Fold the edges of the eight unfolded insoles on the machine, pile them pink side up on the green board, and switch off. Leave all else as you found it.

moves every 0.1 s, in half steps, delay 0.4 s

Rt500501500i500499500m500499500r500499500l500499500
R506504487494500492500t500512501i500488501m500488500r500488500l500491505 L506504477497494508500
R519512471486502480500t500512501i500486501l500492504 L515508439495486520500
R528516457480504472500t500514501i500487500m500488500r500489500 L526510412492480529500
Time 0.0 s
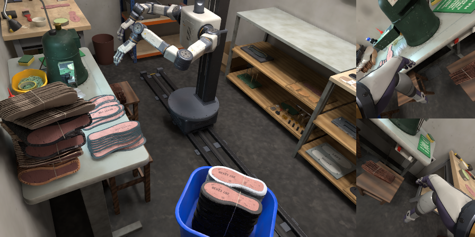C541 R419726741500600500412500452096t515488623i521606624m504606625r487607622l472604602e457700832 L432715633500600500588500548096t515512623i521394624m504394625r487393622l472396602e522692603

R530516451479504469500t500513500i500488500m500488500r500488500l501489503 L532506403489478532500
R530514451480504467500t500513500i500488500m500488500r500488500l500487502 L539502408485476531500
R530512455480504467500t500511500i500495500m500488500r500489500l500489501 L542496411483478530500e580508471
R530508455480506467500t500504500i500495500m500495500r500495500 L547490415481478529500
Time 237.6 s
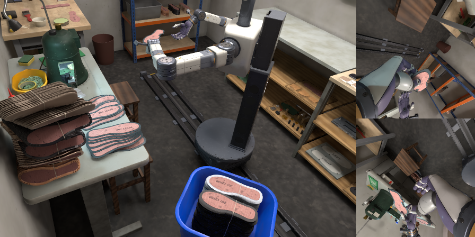C541 R506698717417498444491599510047t515516624i521578625m504577625r488578622l473580610e623698762 L468698669492488599515402489000t515462624i521447626m505448623r488451621l472450610e500671541

hold
hold
hold
hold
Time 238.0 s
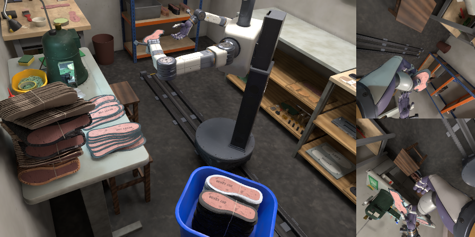C541 R506698717417498444491599510047t515516624i521578625m504577625r488578622l473580610e623698762 L468698669492488599515402489000t515462624i521447626m505448623r488451621l472450610e500671541

hold
hold
hold
hold
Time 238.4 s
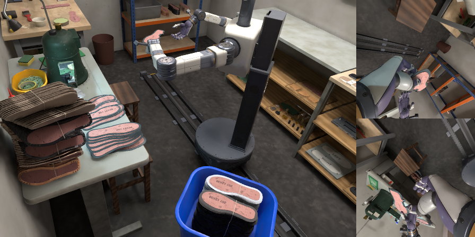C541 R506698717417498444491599510047t515516624i521578625m504578625r488578622l473580610e623698762 L468698669492488599515402489000t515462624i521446626m505448624r488451621l472450610e500671541

hold
hold
hold
hold
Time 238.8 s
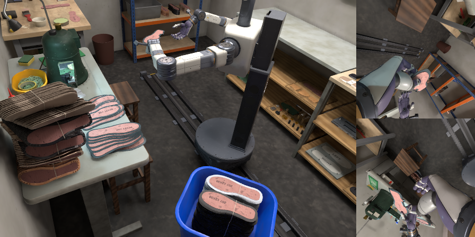C541 R506698717417498444491599510047t515516624i521578625m504577625r488578622l473580610e623698762 L468698669492488599515402489000t515462624i521446626m505448624r488451621l472450610e500671541

hold
hold
hold
hold
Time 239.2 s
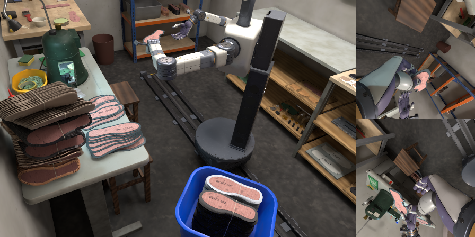C541 R506698717417498444491599510047t515516624i521578625m504578625r488578622l473580610e623698762 L468698669492488599515402489000t515462624i521446626m505448624r488451621l472450610e500671541

hold
hold
Lt501487495r500501500
hold
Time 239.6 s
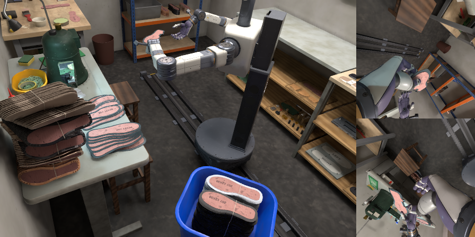C541 R506698717417498444491599510047t515516624i521578625m504577625r488578622l473580610e623698762 L468698669492488599515402489000t515462624i521446626m505448624r488451621l472450610e500671541

hold
hold
hold
hold
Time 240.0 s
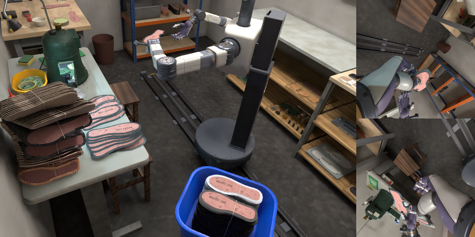C541 R506698717417498444491599510047t515516624i521578625m504577625r488578622l473580610e623698762 L468698669492488599515402489000t515462624i521446626m505448624r488451621l472450610e500671541

hold
hold
hold
hold
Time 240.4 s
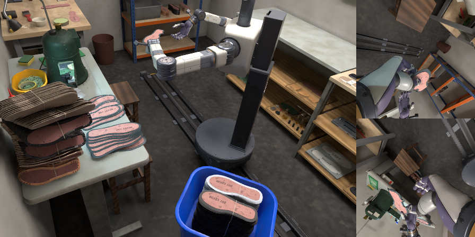C541 R506698717417498444491599510047t515516624i521578625m504578625r488578622l473580610e623698762 L468698669492488599515402489000t515462624i521446626m505448624r488451621l472450610e500671541

hold
hold
hold
hold
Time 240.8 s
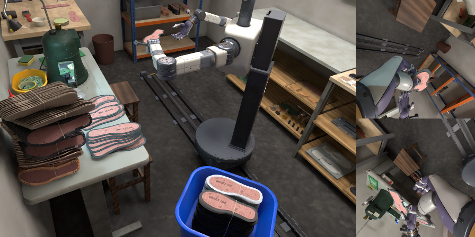C541 R506698717417498444491599510047t515516624i521578625m504577625r488578622l473580610e623698762 L468698669492488599515402489000t515462624i521446626m505448624r488451621l472450610e500671541

hold
L487500483500482500500
L474500465500464500500
L465500450500450500500e517526474
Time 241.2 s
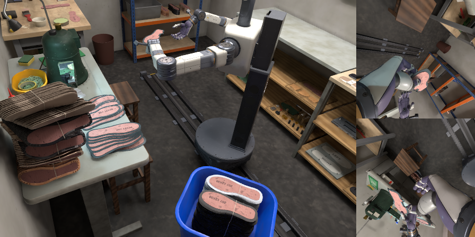C541 R506698717417498444491599510047t515516624i521578625m504578625r488578622l473580610e623698762 L468698669492488599515402489000t515462624i521446626m505448624r488451621l472450610e500671541

L462500438500444500500
L457498424502440501500
R500502500 L456496413502440501500
L458496403502440501500
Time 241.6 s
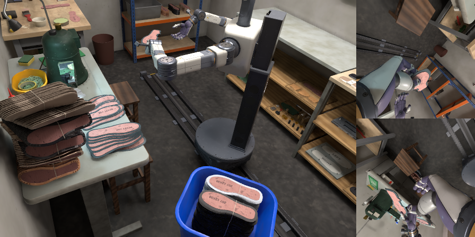C541 R506698717417498444491599510047t515516624i521578625m504578625r488578622l473580610e623698762 L465698666481488597516402491000t515462624i521446626m505448624r488451621l472450610e502670539

L461498393502440501500
L464500386502442501500e524494466
L467500381500442500500
L471498378500444500500
